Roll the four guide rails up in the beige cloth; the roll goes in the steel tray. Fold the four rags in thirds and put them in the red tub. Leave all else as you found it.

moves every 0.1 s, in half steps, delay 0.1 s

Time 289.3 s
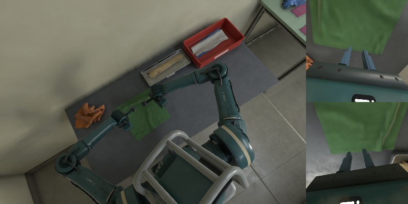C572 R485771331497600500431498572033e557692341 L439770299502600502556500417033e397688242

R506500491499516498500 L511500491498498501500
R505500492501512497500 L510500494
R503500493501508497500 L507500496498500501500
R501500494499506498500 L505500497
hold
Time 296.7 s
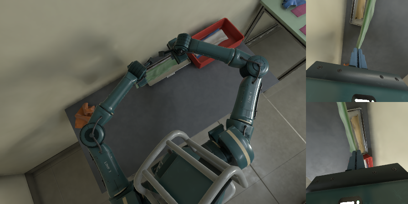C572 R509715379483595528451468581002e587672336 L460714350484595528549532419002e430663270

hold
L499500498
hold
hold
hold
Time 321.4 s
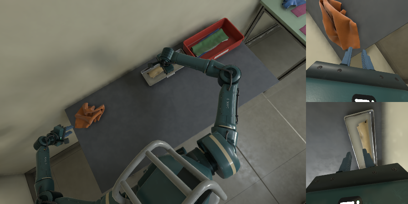C572 R495747378490598518450479584034e565683332 L348769293519587546462549422028e375701205

L510510517477522516503
L508510516477522516500e511486559
L509510518476522517500
L508510516476524517500
L507510515476522515500
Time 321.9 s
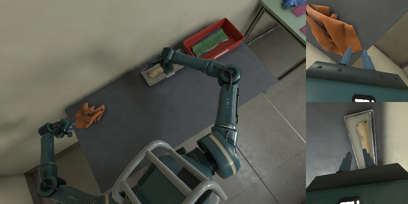C572 R495747378490598518450479584034e565683332 L351772298512597523441525423031e377698220

L507506515480520513500
L507506515482518513500
L506506513484516512503
L504504510486512508500
L504502507490508506500
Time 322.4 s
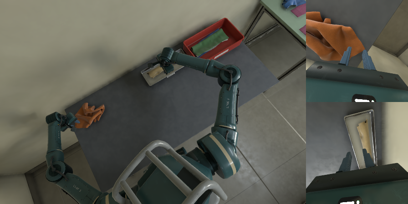C572 R495747378490598518450479584034e565683332 L352774301503600504427505432034e383698234

L502502503494506506500
hold
hold
L499508503
L499518503
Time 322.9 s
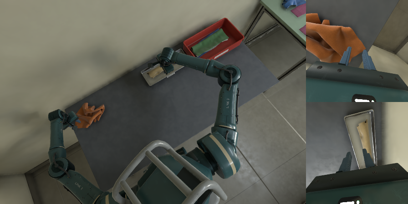C572 R495747378490598518450479584034e565683332 L352774302500600501424501434034e385698237

L499524503499498498500
L498526501
L501526502500498500500
L500522500
L500516500
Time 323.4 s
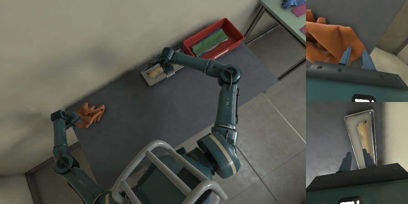C572 R495747378490598518450479584034e565683332 L352781302501600500425501433034e388702241

L498512501
L500510500
hold
hold
L500510500500500500493
hold
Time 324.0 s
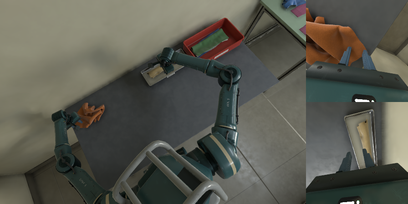C572 R495747378490598518450479584034e565683332 L352781303500600500426500433035e389703242

hold
L501510497
L501510497499500498494
hold
hold
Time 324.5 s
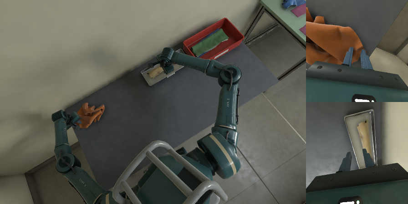C572 R495747378490598518450479584034e565683332 L352781303500600500426500433022e389703242

hold
L502510499500502500494
hold
hold
hold
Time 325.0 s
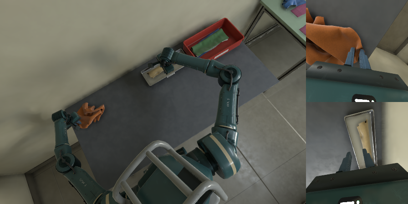C572 R495747378490598518450479584034e565683332 L352781303500600500425500433016e389703242

L502510499499500498495
hold
hold
hold
L502510499500500500496
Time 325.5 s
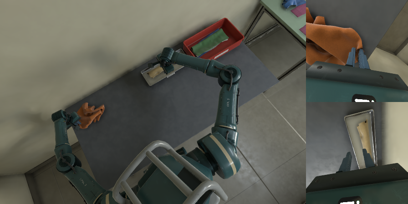C572 R495747378490598518450479584034e565683332 L352781303500600500426500433012e389703242

hold
hold
hold
L502510499499500498495
hold
hold
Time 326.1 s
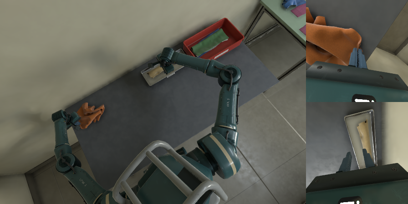C572 R495747378490598518450479584034e565683332 L352781303500600500426500433002e389703242

hold
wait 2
R499500498498500501500 L503500498502500499500
R499498494496500505500 L503488498503498501500
R498496489494498506500 L504470500503494501500
R501496486494498509500 L510454501504492502500
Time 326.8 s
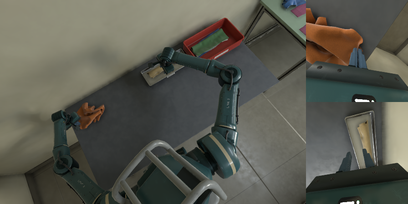C572 R495747378488598516451480585034e566683332 L352780303500600501426501432002e387702240

R499496484492498510500 L512446500504492502500
R499494484492498510500 L512444500506490501500
R498492482490498511500 L513442502506490501500
R499494479490498513500 L515440502506488501500
R501492478488498515500 L520438502506486501500
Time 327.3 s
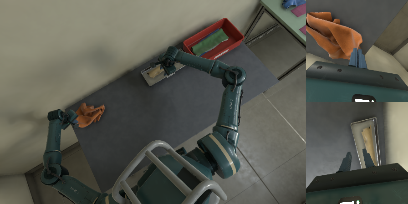C572 R495745373479597509451482585034e570684331 L356765303497600506432502426002e381693232

R500492477488498515497 L523438502507484500500
R499490475486498516500 L529434501509480499500
R499490475486498516500 L534430502511478498500
R500490474486498516500 L541426505512476497500e491462470
R499490472487496517500 L545426505512474497500e493464474
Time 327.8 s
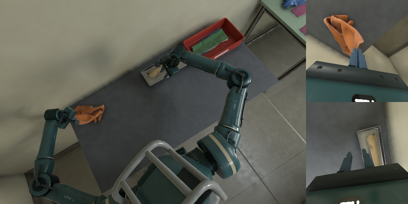C572 R495743367465594497452485586031e577686329 L363748303495599513446509416002e377684224

R499490472485498518500 L550428505511472495500e496466474
R499488472485498518500 L551428504513470494500
R501488471484496517500 L553434505513472494500
R499488472483496518500 L553436505511472495500
R499488472484498519500 L557440505510472494500
